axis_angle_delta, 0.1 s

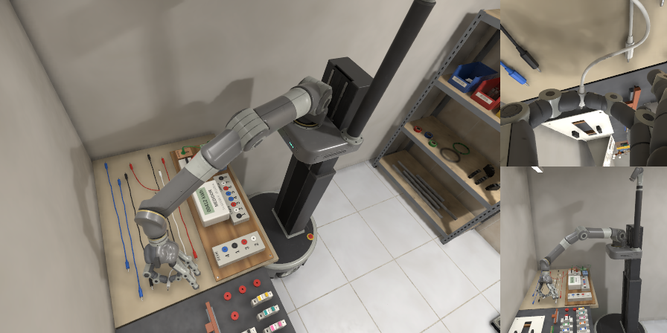R 729 326 926, 2 47 -88, -94 31 14, 4, tips 0 -17 159, 30 94 176, 0 10 161, -30 95 176. Base. Camera 697 678 1952, -34 -55 -76, -91 40 11

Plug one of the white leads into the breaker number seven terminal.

position: 0.2 -0.3 -3.0; rotation: -0.89 0.01 -0.46 1.8; gripper: 0.0; thumb: 0.0 1.8 -1.2; index: 0.0 0.1 0.0; middle: 0.0 -2.7 -2.0; ring: 0.0 0.0 0.0
base: 0.0 0.0 0.0
